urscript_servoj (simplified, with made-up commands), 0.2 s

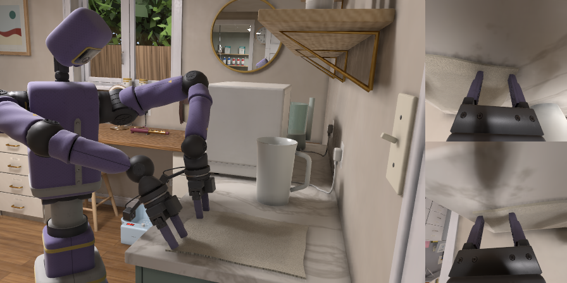R joints 86 -19 -107 44 -101 44 -152, 444 186 898, 39 37 -85, -69 72 0, 45. L joints -41 125 9 112 87 -42 90, 328 310 897, 13 12 -98, -70 72 -1, 45. Torso joints 369. Camera 1111 -112 1280, -85 48 -21, 49 87 4
right: servoj([1.4972, -0.3321, -1.8715, 0.7697, -1.7635, 0.7743, -2.6518])
right: rq_move(86)
left: servoj([-0.7164, 2.1807, 0.1573, 1.9590, 1.5099, -0.7362, 1.5676])
left: rq_move(86)
set_torso([0.369])

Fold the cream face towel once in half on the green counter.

right: servoj([1.4904, -0.3424, -1.8724, 0.7545, -1.7625, 0.7738, -2.6569])
right: rq_move(109)
left: servoj([-0.7322, 2.1839, 0.1635, 1.9498, 1.5104, -0.7300, 1.5669])
left: rq_move(109)
